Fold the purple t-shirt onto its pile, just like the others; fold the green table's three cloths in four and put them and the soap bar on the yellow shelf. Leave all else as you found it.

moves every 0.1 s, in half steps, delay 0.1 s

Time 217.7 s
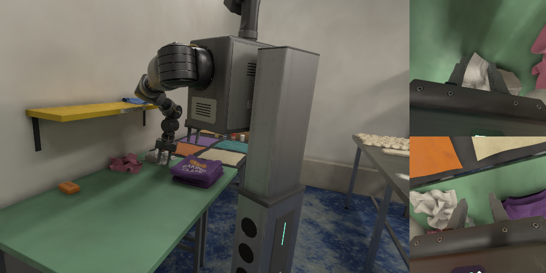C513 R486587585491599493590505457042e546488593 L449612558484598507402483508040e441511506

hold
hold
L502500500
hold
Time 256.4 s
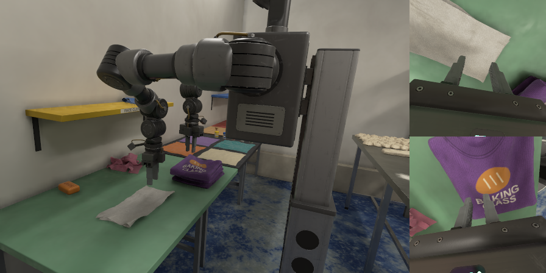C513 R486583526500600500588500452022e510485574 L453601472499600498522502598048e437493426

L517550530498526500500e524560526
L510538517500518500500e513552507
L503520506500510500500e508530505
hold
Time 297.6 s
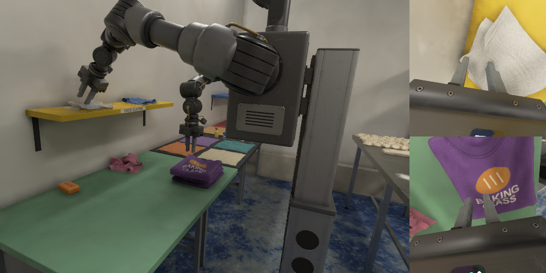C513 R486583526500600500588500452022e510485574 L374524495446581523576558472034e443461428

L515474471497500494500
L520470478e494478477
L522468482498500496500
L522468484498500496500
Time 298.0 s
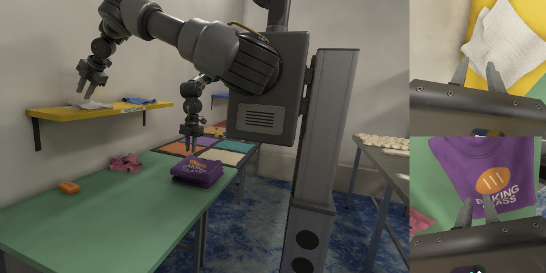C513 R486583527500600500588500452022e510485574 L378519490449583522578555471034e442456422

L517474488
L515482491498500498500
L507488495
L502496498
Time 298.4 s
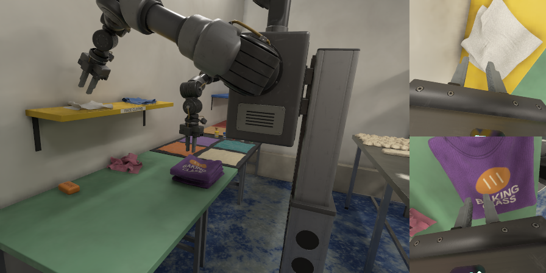C513 R486583526500600500588500452022e510485574 L381514488451584521579553470034e442452419

hold
hold
hold
L500500500504492496504
L498500500511486493500
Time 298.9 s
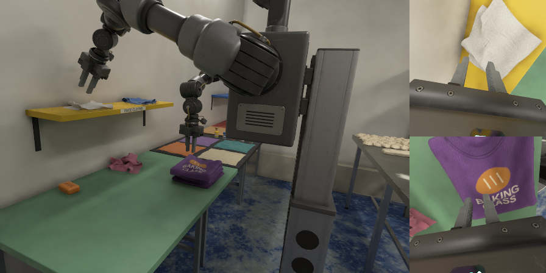C513 R486583527500600500588500452022e510485574 L381514488451585521579553471034e443451419

L496500500515480491500
L494498497519474490500
L494498497519472488500
L494500497519472488500
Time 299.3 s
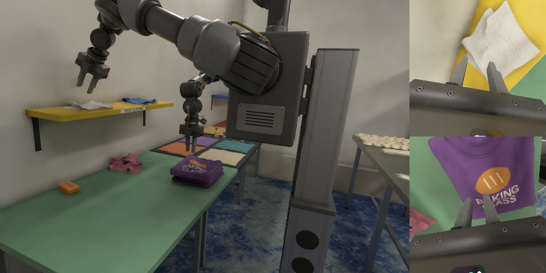C513 R486583527500600500588500452022e510485574 L380513488453585523586550490038e442453418

L494500499519472488500
L492500499519472490500
L492498499521474490500
L490500499521474488500
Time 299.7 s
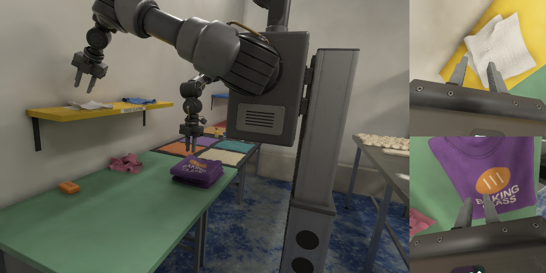C513 R486583527500600500588500452022e510485574 L379514488456586526590542514038e440455417

L490502499519472488500
L490504499517472486500
L488506501517472486500
L486508503517474486500
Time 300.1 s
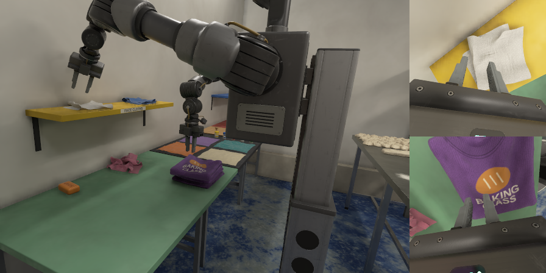C513 R486583526500600500588500452022e510485574 L377514487458586529588530537038e438458416

L486512501519474486500
L486512499519474486500
L486514499517472486500
L488514501517472486500
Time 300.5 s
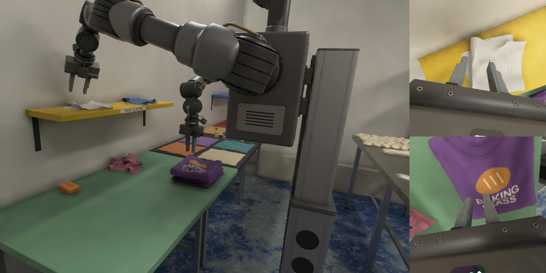C513 R486583526500600500588500452022e510485574 L374516487461586533581515557038e437461416

L489516505517476488500
L490520503515478489500
L491526505509486493500
L495528506
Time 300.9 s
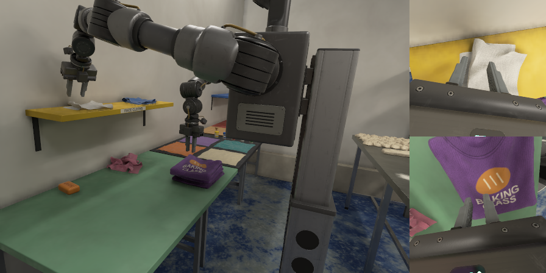C513 R486583527500600500588500452022e510485574 L371520488463586536571501571038e436466416

L500520504
L500506502
hold
hold
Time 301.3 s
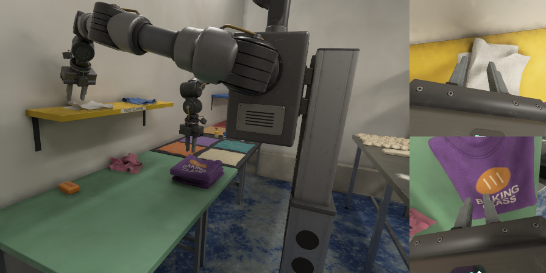C513 R486583527500600500588500452022e510485574 L371524489463586536570500571038e435468417

hold
L498504502
L496512504
L495520506
L496522504
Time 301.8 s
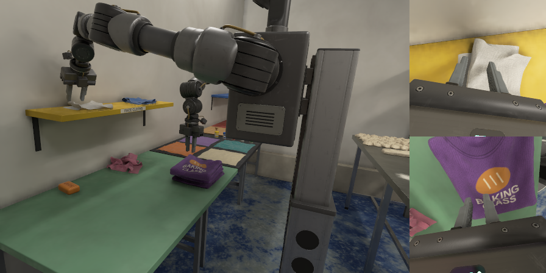C513 R486583526500600500588500452022e510485574 L370525489463586536570500571038e436469418

L496518502
L498514502
hold
L502502500
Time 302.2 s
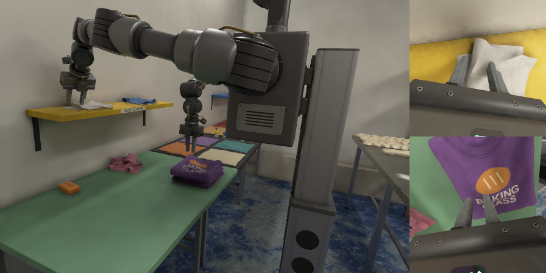C513 R486583526500600500588500452022e510485574 L370529490463586536570500571038e436471419

hold
hold
hold
L494500495500500500487
L493500491
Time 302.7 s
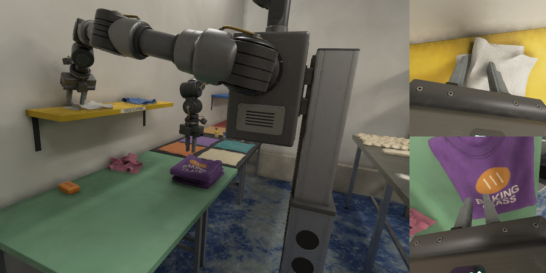C513 R486583526500600500588500452022e510485574 L370529490463586536570500571038e436472419

L495500493
hold
hold
hold
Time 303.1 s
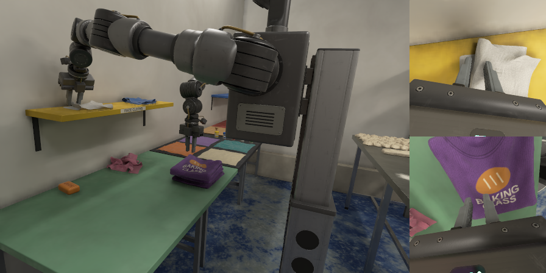C513 R486583527500600500588500452022e510485574 L369529489463586536570500571025e435472418

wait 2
L496500496500500500488
L493500491
L493500491
hold
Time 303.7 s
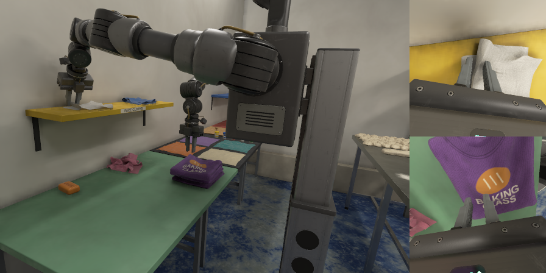C513 R486583527500600500588500452022e510485574 L368529488463586536570500571015e435472418

hold
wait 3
L498500498500500500487
L496502496
hold
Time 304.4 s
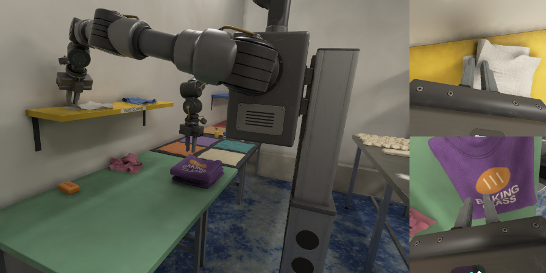C513 R486583527500600500588500452022e510485574 L367529487463586536570500571011e435472418

hold
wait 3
L500494498500496498500
L501488494498492498500
L505482490498486498500
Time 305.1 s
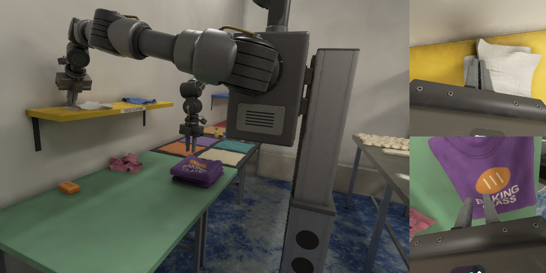C513 R486583526500600500588500452022e510485574 L367529487463586536570500572002e435472418

L507480487496482496500
L510482479494478495500
L512488475495474493500
L512498475495472493500
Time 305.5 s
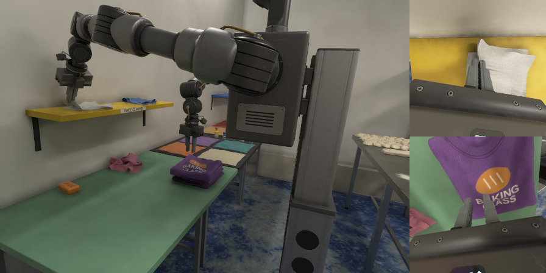C513 R486583526500600500588500452022e510485574 L368525484461588529560500580002e437469420

L512504477497474492500
L510508481497478494500
L507510487496484496500e504496500
hold
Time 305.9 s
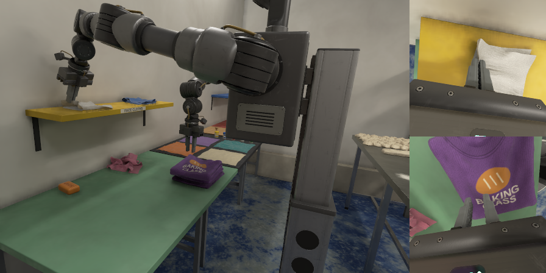C513 R486583527500600500588500452022e510485574 L371526479461590520545500589002e438468421

hold
hold
hold
L502504500500500500520
L502506500
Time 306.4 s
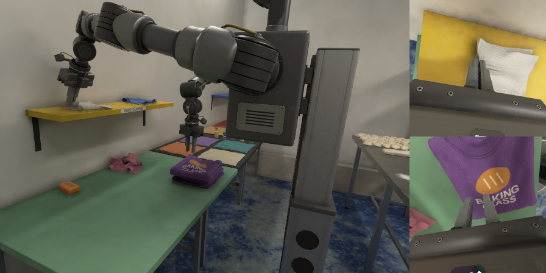C513 R486583526500600500588500452022e510485574 L371527479461591518542500591002e438467421

L502506498
hold
hold
hold
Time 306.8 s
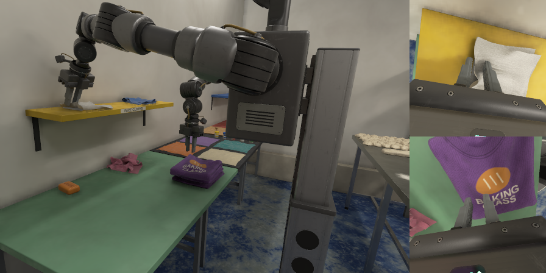C513 R486583527500600500588500452022e510485574 L371528479461591518542500591022e437468420

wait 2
L502486498
L506474497e505476494
L513460495502496498500e507462491
L521456492502492498500e507456489
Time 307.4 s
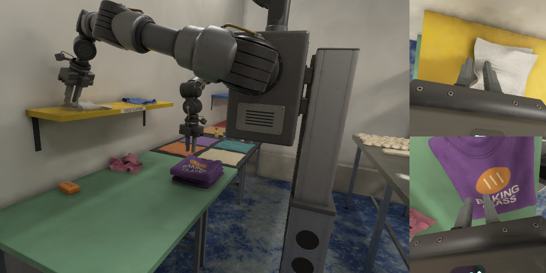C513 R486584527500600500588500452022e510485574 L372525478461590518542500591022e438466420

L529454493502490498500e506458484
L533460493502490496500e506462482
L529468493502490496500e505466486
L521480494500492498500e507474491
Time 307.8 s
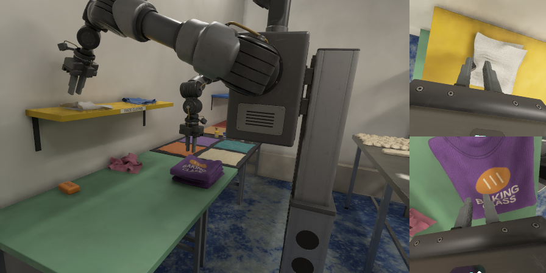C513 R486583527500600500588500452022e510485574 L377516477462591517536498593022e439457416

L510490497
hold
hold
hold
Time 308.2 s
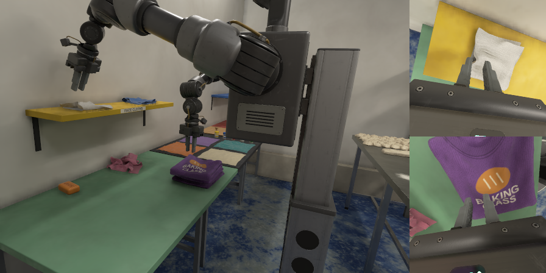C513 R486583527500600500588500452022e510485574 L380513476462591516532497595022e440454415

L500506504500502498512
L497512512
L494520518498502498500e513504531
L492524521496502498500e518510542
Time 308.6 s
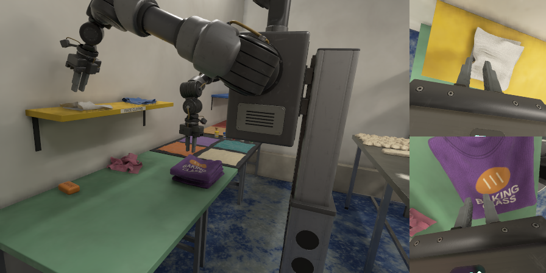C513 R486583526500600500588500452022e510485574 L380515477463591516533497594022e440455417

L494526522496504498500e514520542
L498530518498504498500
L501532508
L504534500
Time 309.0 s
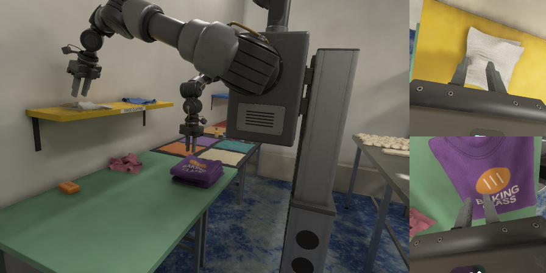C513 R487583527500600500588500452022e510485574 L378520482465593515535498594034e443458425

L510532497500500500500
L515530495
L517522494
L515514493
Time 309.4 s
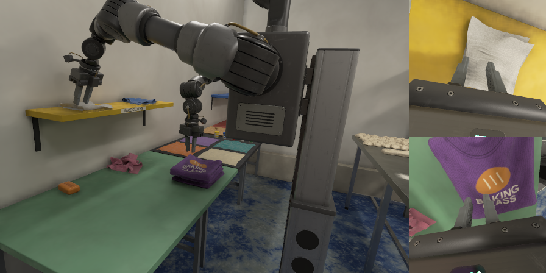C513 R486583526500600500588500452022e510485574 L380527481465593515535499593034e440461422

hold
hold
hold
hold
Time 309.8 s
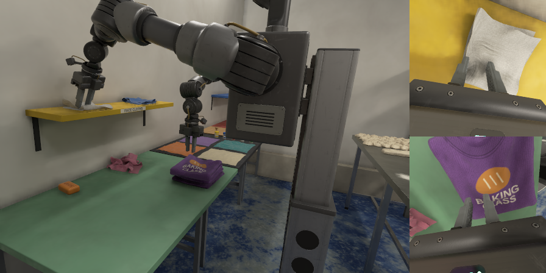C513 R486583526500600500588500452022e510485574 L382529480465593515535498593034e439461419

hold
hold
hold
L502488500
L504476498
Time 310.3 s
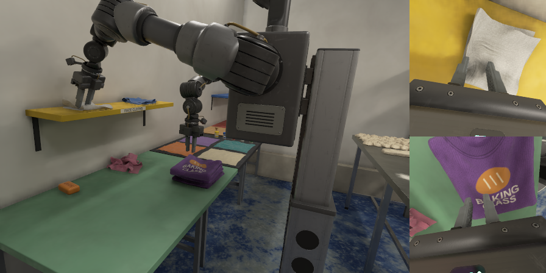C513 R486583526500600500588500452022e510485574 L382529481465593515535498593034e439461419

L506464497
L511458495
L517456492500494498500
L525462490503488494500e511464491
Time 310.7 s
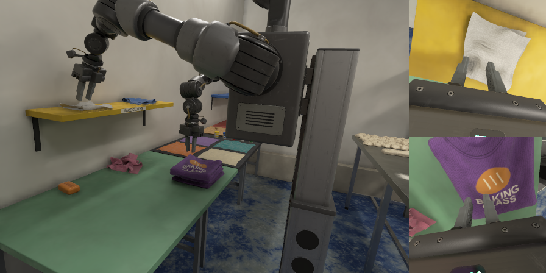C513 R486583527500600500588500452022e510485574 L384521480465593515535498594034e440457418

L531468487503484494500e512458483
L536472485503486494500e510458477
L531480487503490494500e508468479
L523486490502492496500e506478484
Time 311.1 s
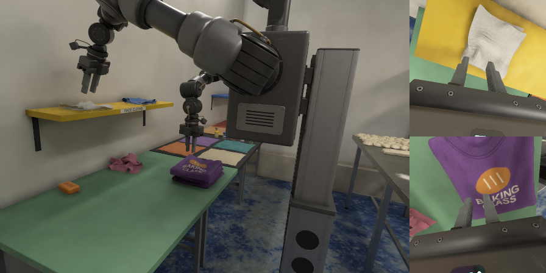C513 R486583527500600500588500452022e510485574 L390515477467594513526495597034e442449415

hold
L504498498
hold
L500500500
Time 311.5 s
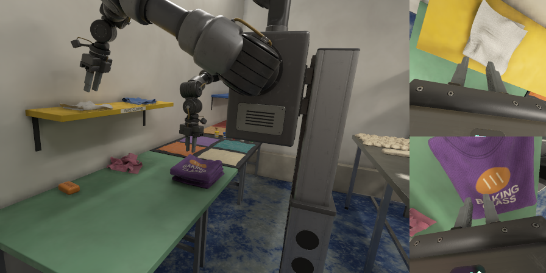C513 R486583527500600500588500452022e510485574 L392514476468594513523494597034e443446413

hold
L513500495502498498466
L533500487504492498500e501480474
L558502480504486496500e502472458
L579504471507482495500e497476449
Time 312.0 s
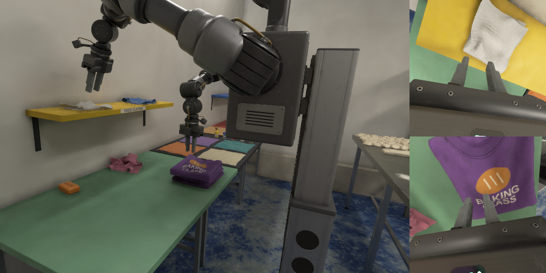C513 R486584527500600500588500452022e510485574 L395514476468594514521493598034e442444410

L591510475511478493500e499474452
L593516477511474491500e500480462
L582526486513470489500e495498473
L563536494515470489500
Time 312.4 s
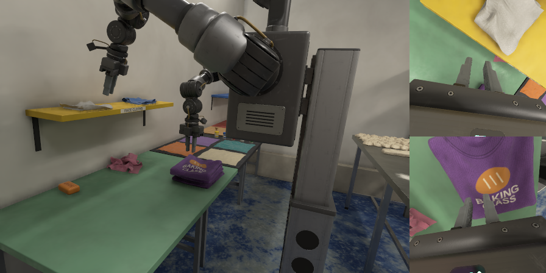C513 R486583526500600500588500452022e510485574 L413516471470594515505485599016e442439401

L548554503515470489500
L541570508515470489500
L537584512515470491500
L532588517515474491500
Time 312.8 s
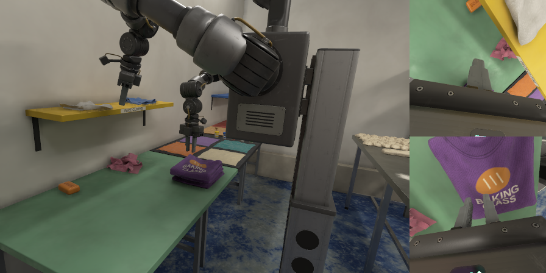C513 R486583526500600500588500452022e510485574 L424526471472594519482475595000e438445399

L528592521517474492500
L522590524517472492500
L517588530517472492500
L512586537519472492500
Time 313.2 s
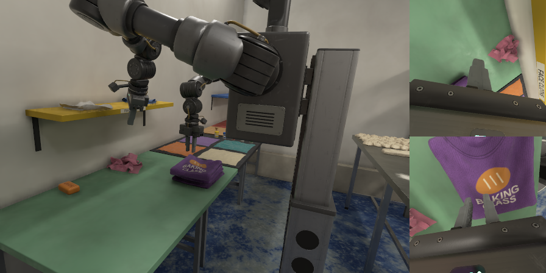C513 R486583527500600500588500452022e510485574 L430545475473593525462466586000e433459403

L510586541521474492500
L508584543521474492500
L508584547521474490500
L505582551521476492500
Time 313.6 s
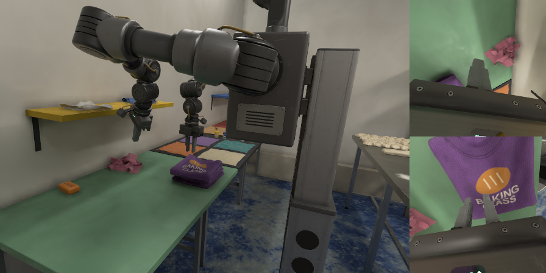C513 R486583527500600500588500452022e510485574 L432563483473591532444458571000e431477408

L505580553521474492500
L503574555521474492500
L498572560521476490500e514576523
L490568565521478492500e519570528
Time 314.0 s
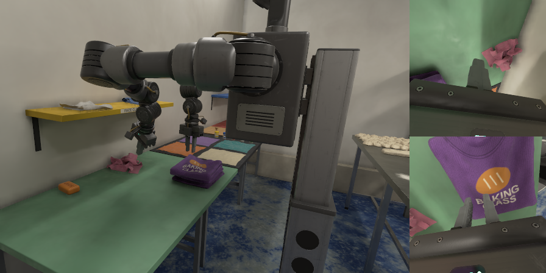C513 R486583527500600500588500452022e510485574 L433580494472587540429453553000e432495413

L483562571519482492500
L477558574519482492500
L469554575519482492500
L467552575521482492500
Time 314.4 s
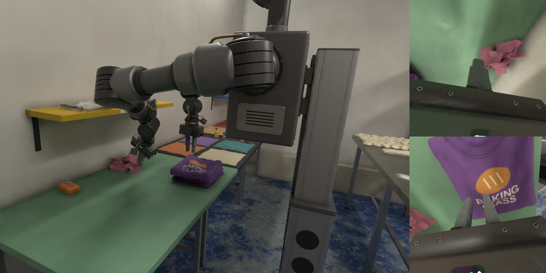C513 R486583526500600500588500452022e510485574 L430594508472583548419452535000e436509420

L465550573519482494500
L465548567517484494500
L468544557513490495500
L474538544
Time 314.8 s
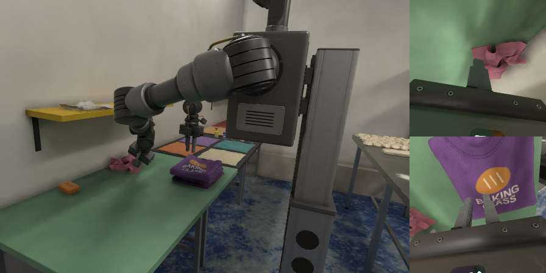C513 R486583526500600500588500452022e510485574 L423605523470579554413454518000e446522429

L483522529
L493508513502500502500
hold
hold
